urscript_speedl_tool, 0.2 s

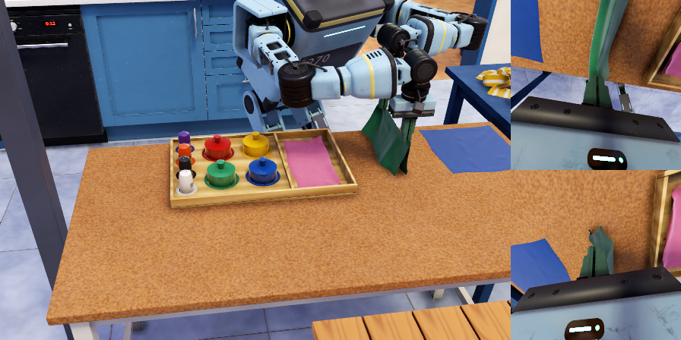R 416 715 1201, 0 100 0, -100 0 -9, 2. L 394 715 1400, 0 100 -1, -100 0 -8, 2. Base. Camera 838, 0 57 82, 100 0 0

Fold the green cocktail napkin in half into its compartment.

speedl(in_tool([0.001, 0.000, -0.096, 0.00, 0.00, 0.00]), a=5) # right
rq_move(248) # right
speedl(in_tool([0.001, 0.001, -0.099, 0.00, 0.00, 0.00]), a=5) # left
rq_move(248) # left
set_base([0.000, 0.000, 0.00])
